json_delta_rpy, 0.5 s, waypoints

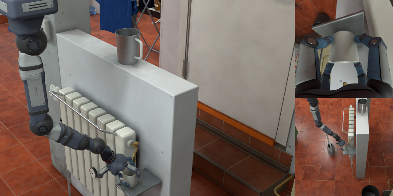R 339 -114 724, 55 -19 -81, 77 48 41, 73, tips 0 -45 147, 45 0 147, 0 44 146, -44 0 146. Base. Camera -516 -1244 1886, 57 68 -47, 77 -64 1

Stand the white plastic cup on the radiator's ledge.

{"arm": {"position": {"x": 13.4, "y": -4.5, "z": -15.0}, "rotation": {"roll": 0.1, "pitch": 0.3, "yaw": 0.0}, "grip": 0.46, "thumb": {"thumb_x": 0.0, "thumb_y": 0.6, "thumb_z": 0.0}, "index": {"index_x": -1.1, "index_y": -0.4, "index_z": 0.0}, "middle": {"middle_x": 0.1, "middle_y": -0.7, "middle_z": 0.0}, "ring": {"ring_x": 0.8, "ring_y": 0.0, "ring_z": 0.0}}, "base": {"forward": 0.3, "left": -0.2, "turn_left": 0.0}}
